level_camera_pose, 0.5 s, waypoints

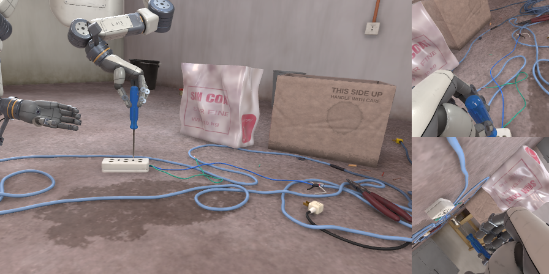R -380 207 788, 83 -3 -56, 54 28 79, 50, tips 15 14 124, 21 79 125, 4 79 125, -12 80 122, -27 82 109. L -188 133 790, 23 94 -25, -87 8 -49, 12, tips 16 -33 124, 21 -58 126, 5 -61 124, -13 -52 122, -28 -55 109. Camera 329, 2 26 96, 100 -7 0
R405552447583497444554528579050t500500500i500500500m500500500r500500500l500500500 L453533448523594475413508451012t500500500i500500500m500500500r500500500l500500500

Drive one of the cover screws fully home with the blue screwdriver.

L453534446522594475413508452001t502472489i498518492m501516492l500499500
